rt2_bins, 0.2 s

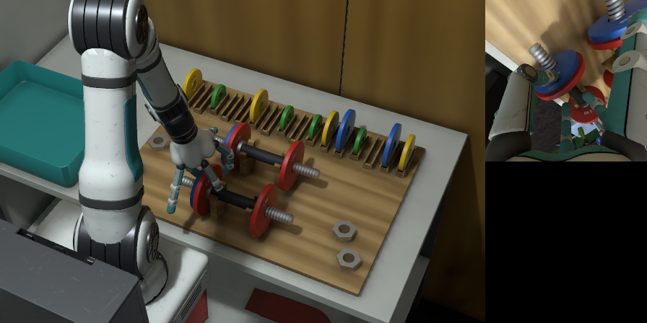R 455 64 138, 20 -20 -96, 0 -98 20, 58, tips 0 -34 146, 112 -36 130, 22 31 146, -22 32 146, -113 -37 129. Base. Camera -482 -537 1354, 60 33 -73, 45 -89 -3

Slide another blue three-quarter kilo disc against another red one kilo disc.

0 130 127 145 128 128 129 166 128 126 129 127 128 129 126 126 128 129 126 128 128 128 128 128 128 128
